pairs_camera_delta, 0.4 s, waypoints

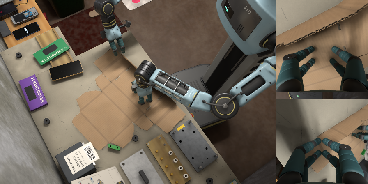R -90 -192 1238, 23 72 65, 32 57 -75, 2, tips 19 -9 132, 19 9 131, -19 8 130, -19 -9 131. L 15 14 1187, -5 40 92, 36 86 -35, 42, tips 18 32 131, 19 -27 130, -19 -26 130, -19 29 130. Base. Camera 1114, 5 -39 -92

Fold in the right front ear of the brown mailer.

R: position x=-13 y=+0 z=+1 rotation rx=-0.2 ry=+1.2 rz=-0.5 grip=+1 index index_x=+0 index_y=+0 index_z=+0 middle middle_x=+0 middle_y=+2 middle_z=+1 ring ring_x=+0 ring_y=-1 ring_z=+0 | L: position x=+1 y=+5 z=+11 rotation rx=+0.3 ry=+0.0 rz=+0.1 grip=+5 thumb thumb_x=+0 thumb_y=-1 thumb_z=+0 index index_x=+0 index_y=-5 index_z=+1 middle middle_x=+0 middle_y=-6 middle_z=+1 ring ring_x=+0 ring_y=+2 ring_z=+1 | base forward=+0 left=+0 turn_left=+0.0
